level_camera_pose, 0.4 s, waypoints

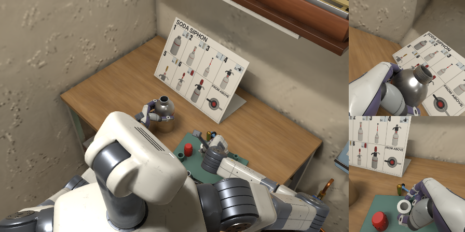R 114 1162 809, -39 82 41, 72 -1 69, 21, tips 15 22 125, 15 71 125, 6 44 75, -10 40 66, -22 39 60. L -41 1135 973, 88 26 41, 42 0 -91, 76, tips 15 -1 124, 21 -92 125, 4 -92 125, -12 -93 122, -27 -92 108. Base. Camera 1240, -1 77 64, 100 1 0
R528791452461582541572499569021t500500500i500500500m500500500r500500500l500500500 L490784493588526541542500409076t500500500i500500500m500500500r500500500l500500500 B500500500

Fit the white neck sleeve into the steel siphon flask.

R528780452461582541572500569001t503528491i504472491m500500498r500500497l501500497 L490784493588526541542500409054t502454493i499524499m500512499r500508500l500504502
